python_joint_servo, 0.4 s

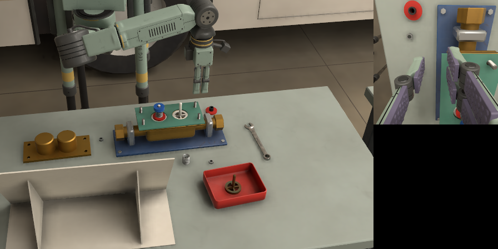R joints 8 114 -70 108 -60 100 7, 475 335 152, 0 -1 -100, 98 18 0, 28. Torso joints 603. Base. Camera 1814 241 1130, -76 3 -65, 2 100 3
arm.servo_j([0.132, 1.997, -1.227, 1.886, -1.052, 1.741, 0.122])
arm.gripper.move(0.028)
torso.move(0.603)
base.move(0.000, 0.000, 0.000)

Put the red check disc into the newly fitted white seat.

arm.servo_j([-0.026, 1.932, -1.352, 1.962, -1.152, 1.623, 0.289])
